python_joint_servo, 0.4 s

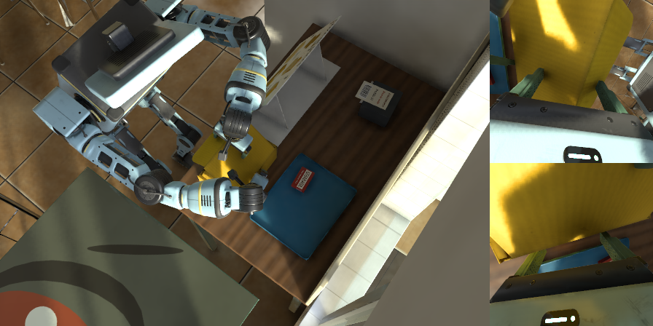R joints 110 2 -54 41 84 -103 -148, 621 -24 901, -27 39 -88, -4 91 42, 104. L joints 141 10 -96 76 -59 97 -22, 497 14 1008, -22 -1 -98, -98 -2 22, 100. Torso joints 346. Base. Camera 956 -380 2269, -28 27 -92, 79 61 -6
right.servo_j([1.918, 0.041, -0.938, 0.721, 1.469, -1.803, -2.575])
right.gripper.move(0.104)
left.servo_j([2.457, 0.183, -1.669, 1.331, -1.031, 1.698, -0.393])
left.gripper.move(0.100)
torso.move(0.346)
base.move(0.000, 0.000, 0.000)

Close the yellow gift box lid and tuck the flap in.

right.servo_j([1.899, 0.057, -0.934, 0.771, 1.472, -1.803, -2.548])
left.servo_j([2.460, 0.199, -1.682, 1.381, -1.089, 1.639, -0.368])
left.gripper.move(0.094)
